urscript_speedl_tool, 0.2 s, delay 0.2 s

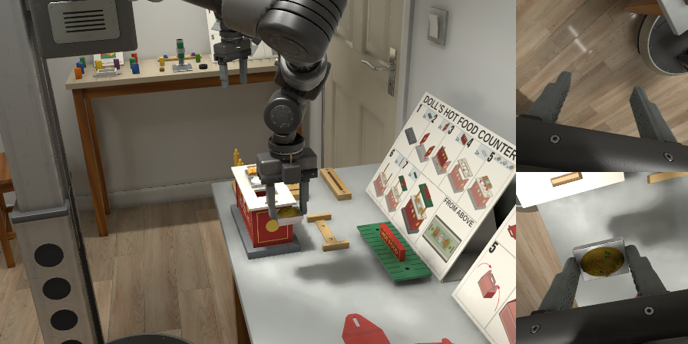R 37 540 985, 0 100 0, 98 0 21, 53. L -88 450 1612, 0 100 0, -65 0 -76, 68. Base. Camera 691, -2 42 91, 100 4 0

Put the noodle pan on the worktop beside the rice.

speedl(in_tool([0.213, -0.020, -0.050, 0.00, 0.00, 0.00]), a=5) # right
rq_move(155) # right
speedl(in_tool([0.000, 0.000, 0.000, 0.00, 0.00, 0.00]), a=5) # left
rq_move(97) # left
set_base([0.000, 0.000, 0.00])
